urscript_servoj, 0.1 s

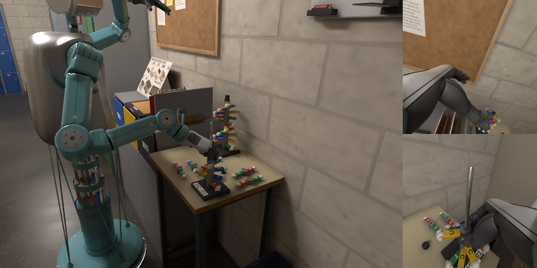R joints -25 38 25 121 16 -59 89, 391 -497 151, 54 21 -82, 37 -93 0, 20, tips 15 22 124, 15 68 126, 7 45 65. L joints 106 27 -41 114 67 -102 120, 433 51 666, 31 -78 -55, -92 -39 4, 96, tips 15 12 123, 21 -106 124, 4 -106 125. Torso joints 388. Base. Camera -58 -1225 595, 45 80 -38, 87 -49 0
servoj([-0.4296, 0.6687, 0.4287, 2.1098, 0.2803, -1.0334, 1.5459]) # right
rq_move(203) # right
set_thumb([0.015, 0.022, 0.124]) # right
set_index([0.015, 0.068, 0.126]) # right
set_middle([0.007, 0.045, 0.065]) # right
servoj([1.8509, 0.4796, -0.7111, 1.9879, 1.1700, -1.7815, 2.0888]) # left
rq_move(0) # left
set_thumb([0.015, 0.012, 0.123]) # left
set_index([0.021, -0.106, 0.124]) # left
set_middle([0.004, -0.106, 0.125]) # left
set_torso([0.388])
set_base([0.000, 0.000, 0.0000])

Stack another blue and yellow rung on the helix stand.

servoj([-0.4461, 0.7221, 0.5013, 2.1857, 0.3562, -1.1252, 1.5514]) # right
rq_move(166) # right
set_thumb([0.015, 0.013, 0.124]) # right
set_index([0.015, 0.080, 0.126]) # right
set_middle([0.007, 0.045, 0.071]) # right
servoj([1.8494, 0.4800, -0.7116, 1.9888, 1.1693, -1.7807, 2.0888]) # left
